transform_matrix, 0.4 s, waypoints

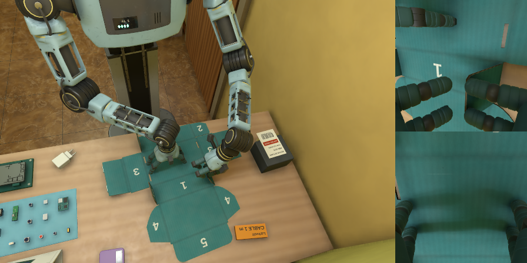R 399 -15 14, 1 0 -100, 3 100 0, 112, tips 19 -66 131, 19 67 131, -19 67 131, -19 -66 131. L 501 88 55, -1 -41 -91, 2 91 -41, 11, tips 18 11 106, 19 -17 109, -19 -17 109, -19 11 107. Base. Camera 767 -146 915, -43 28 -86, 39 92 11
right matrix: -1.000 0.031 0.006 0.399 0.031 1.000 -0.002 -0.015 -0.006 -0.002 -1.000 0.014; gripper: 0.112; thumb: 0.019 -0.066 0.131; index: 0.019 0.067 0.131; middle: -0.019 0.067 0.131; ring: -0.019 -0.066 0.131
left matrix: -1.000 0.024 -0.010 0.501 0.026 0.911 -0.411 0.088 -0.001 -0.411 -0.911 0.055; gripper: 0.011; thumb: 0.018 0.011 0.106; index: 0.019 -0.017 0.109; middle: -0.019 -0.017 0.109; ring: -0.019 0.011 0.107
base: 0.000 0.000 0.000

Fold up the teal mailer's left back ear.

right matrix: -1.000 0.024 0.001 0.398 0.024 1.000 -0.005 -0.015 -0.001 -0.005 -1.000 0.002; gripper: 0.101; thumb: 0.018 -0.061 0.133; index: 0.019 0.062 0.132; middle: -0.019 0.065 0.132; ring: -0.019 -0.059 0.134
left matrix: -1.000 0.021 -0.017 0.500 0.027 0.883 -0.469 0.054 0.005 -0.469 -0.883 0.012; gripper: 0.019; thumb: 0.019 0.018 0.111; index: 0.019 -0.016 0.108; ring: -0.019 0.017 0.109
base: 0.000 0.000 0.001
